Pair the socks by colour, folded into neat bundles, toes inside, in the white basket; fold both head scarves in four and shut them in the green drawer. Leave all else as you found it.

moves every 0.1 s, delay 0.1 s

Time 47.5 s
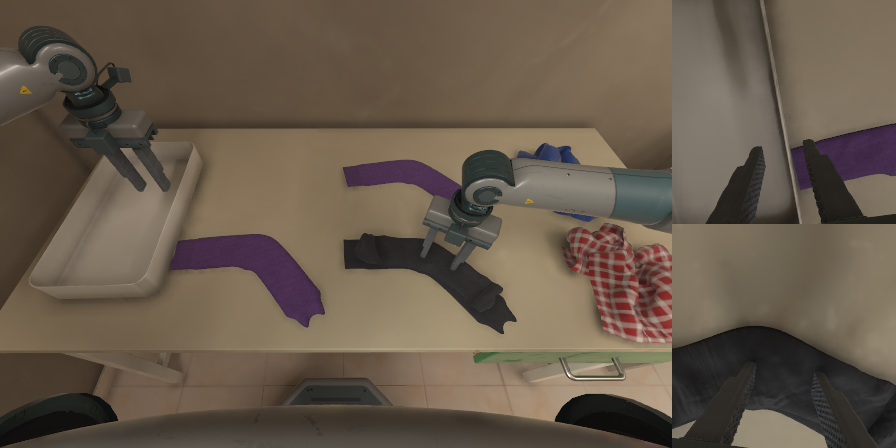C555 R559653330500600499588499453059e638576302 L400620357500600500600500500041e347559290 E500555

hold
R500500499
R500502499
R500503499
R501503499
R501503499
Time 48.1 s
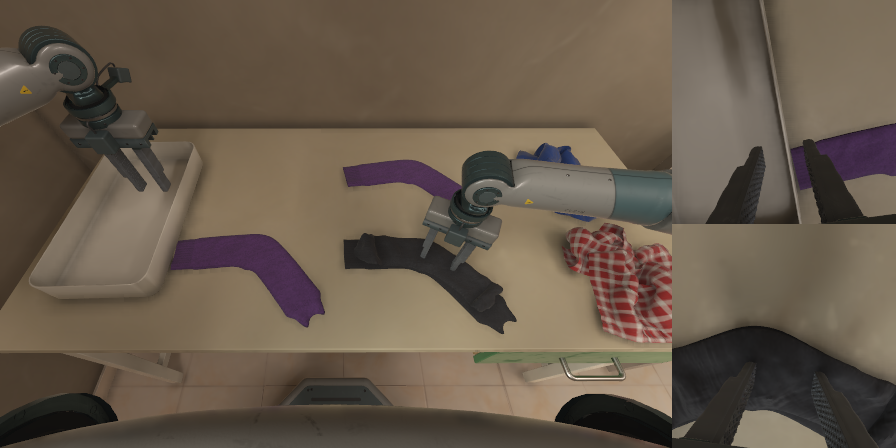C555 R559653330500600499588499453059e638576302 L400620357500600500600500500041e347559290 E500555

R501503499
R500504499
R500504499
R500504499500500500490
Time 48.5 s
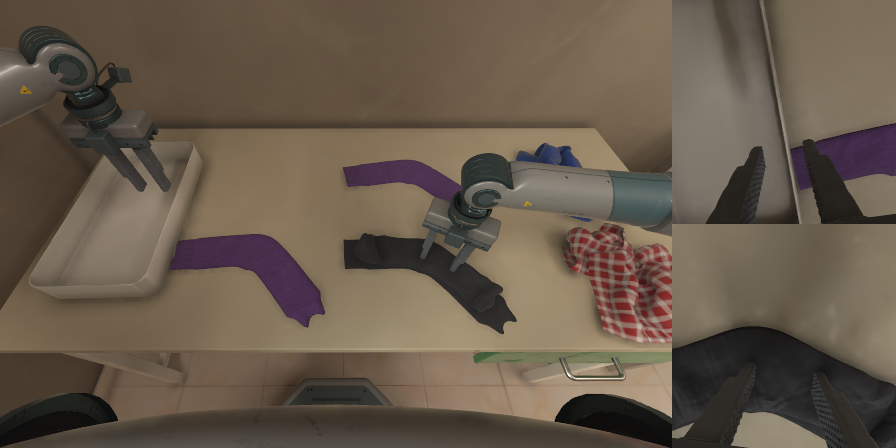C555 R559654330500600499588499453060e638577302 L400620357500600500600500500041e347559290 E500555

R501503499500500500490
hold
R501502499500500500503
R501502499500500500494
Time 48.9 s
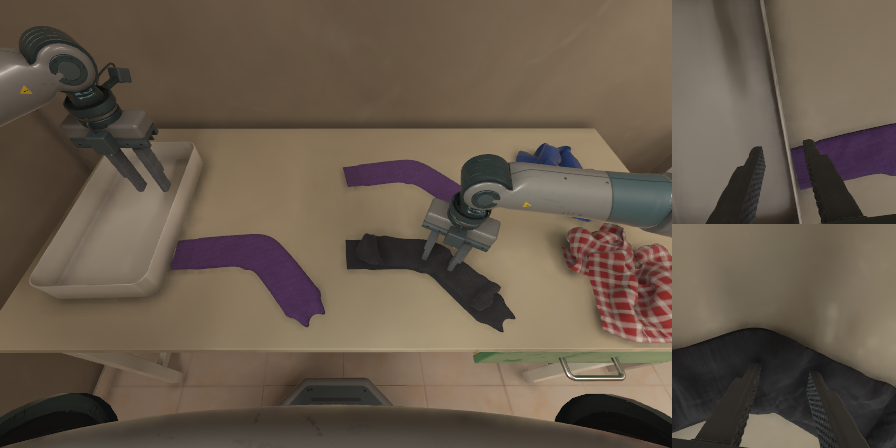C555 R559655330500600499588500453050e638577302 L400620357500600500600500500041e348559291 E500555

hold
hold
hold
R501502499500500499492
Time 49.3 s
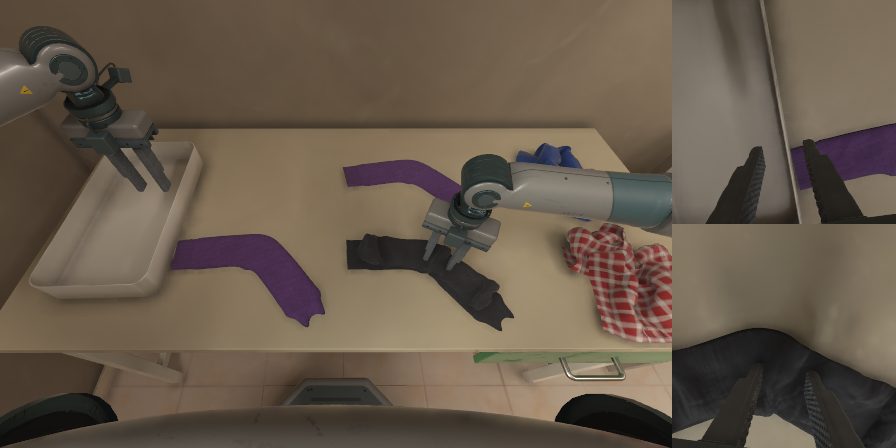C555 R559655330500600500588500453044e638577302 L400620357500600500600500500041e348559291 E500555

hold
hold
hold
R501502499500500500492
